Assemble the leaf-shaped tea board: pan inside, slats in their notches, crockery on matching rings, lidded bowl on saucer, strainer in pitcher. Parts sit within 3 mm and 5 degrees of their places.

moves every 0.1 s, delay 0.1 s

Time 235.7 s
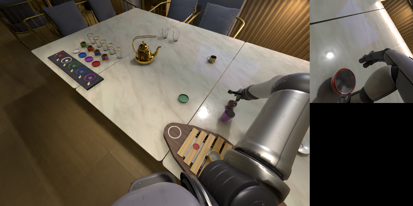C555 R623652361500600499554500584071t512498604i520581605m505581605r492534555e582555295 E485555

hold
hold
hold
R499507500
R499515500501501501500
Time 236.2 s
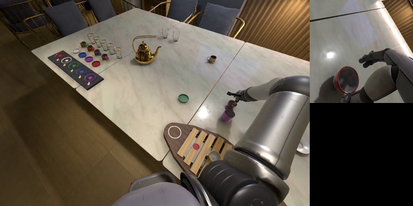C555 R623654361500600500554500584071t512498604i520581605m505581605r492534555e582558296 E485555

R499520500
R499519500
R499512500500500500500
R499506499
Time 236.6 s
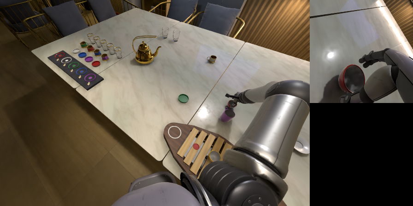C555 R623659361499600500555500584071t512498604i520581605m505581605r492534555e583562296 E485555

hold
hold
hold
Rt502509500i498496500m498493500
Rt502512501i498491501m498490500
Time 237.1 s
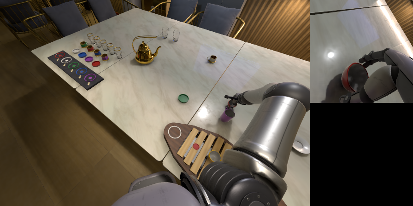C555 R623661361500600500555500584071t512498604i520581605m505581605r492534555e583564296 E485555

Ri499491501
Rt501506500i500492500m500492500
hold
Ri500497499
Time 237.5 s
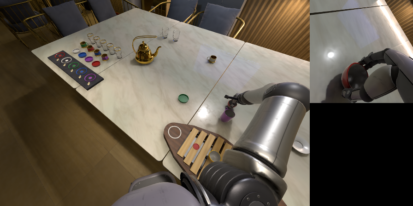C555 R623661361500600500555500584050t514509605i518572606m503571605r492534555e583564296 E485555

Ri499497499m500497500
Rt500503500i499495499m500496500
Rt500504500i499494499m500495500
Rt499506500i499493499
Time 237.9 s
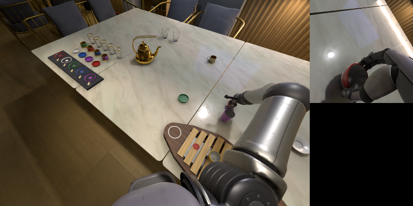C555 R623661361500600500555500584048t514508604i517568605m503568605r492534555e583564296 E485555

Rt499508500i500494500
Rt499510500
hold
hold
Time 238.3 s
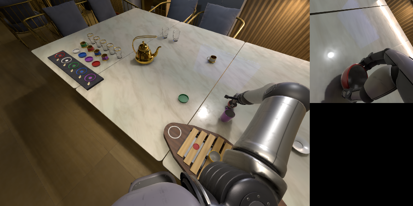C555 R623661361500600500555500584046t514508605i517567605m503566606r492534555e583564296 E485555

R499492499
R499483500
R499468500
R497455499500499500500
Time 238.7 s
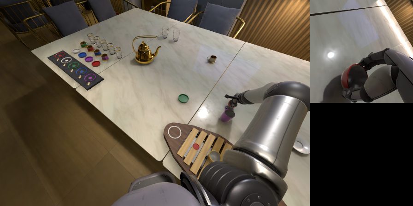C555 R623659361500600500554500584046t514508605i518567605m503567606r492534555e583562296 E485555

R487445497500494500500
R474443494500488500500
R455454490500479499500
R440468487500472499500
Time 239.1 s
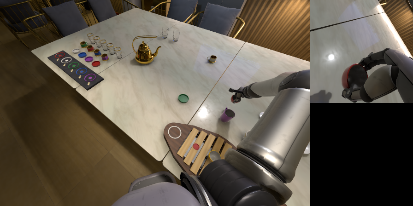C555 R620644360499600500550500587046t514508605i518567605m503567606r492534555e582549292 E485555

R429479486500467500500
R424485486500465500500
R422487487500464500500
R424488487500465500500
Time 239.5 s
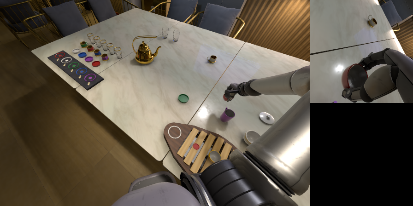C555 R600636357500600500520500598046t514508605i518567605m503567606r492534555e583538284 E485555

R433489489500469500500
R444491490500474500500
R460494493500481500500
R473496495500488501500
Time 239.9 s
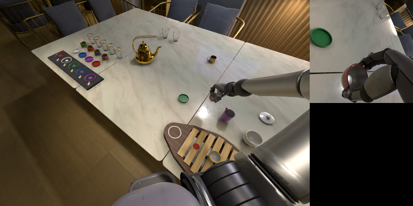C555 R578632353501600500485500599046t514508605i518567605m503567606r492534555e585535279 E485555

R485498497500493501500
hold
R497499499
hold
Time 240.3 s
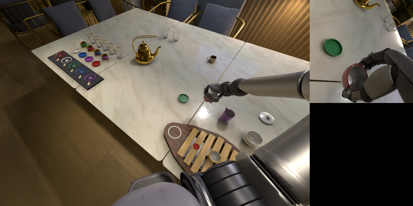C555 R572632352500600500474500597046t514508605i518567605m503567606r492534555e586535277 E485555

hold
B499500500
B494504500
B485510500
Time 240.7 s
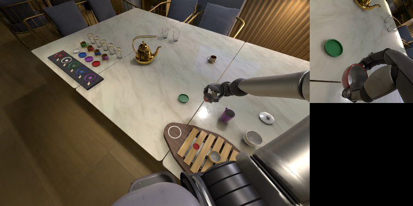C555 R572632352500600500474500596046t514508605i518567605m503567606r492534555e586536277 E485555

B474518500
B465524500
B457529500
B452533501
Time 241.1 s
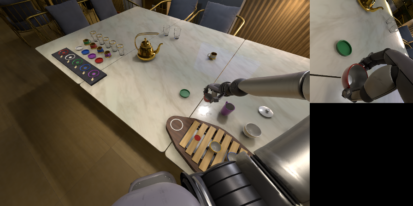C555 R571632351500600500474500596046t514508605i518567605m503567606r492534555e586535279 E485555

B448535501
B448535500
B450534500
B455531500
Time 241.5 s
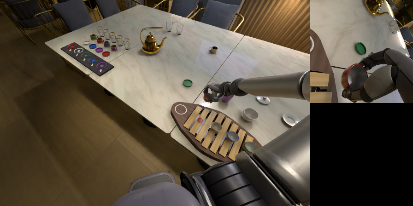C555 R572631352500600500474500596046t514508605i518567605m503567606r492534555e587536281 E485555

B461527500
B469521500
B478515500
B489508500
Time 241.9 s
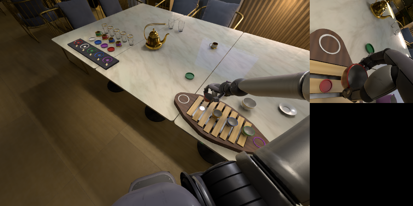C555 R572631352500600501474499596046t514508605i518567605m503567606r492534555e587536280 E485555

hold
hold
hold
hold
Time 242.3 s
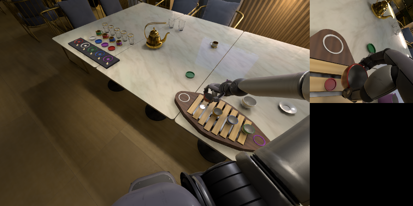C555 R572632352500600500474500596046t514508605i518567605m503567606r492534555e586536277 E485555

hold
hold
hold
R499501500
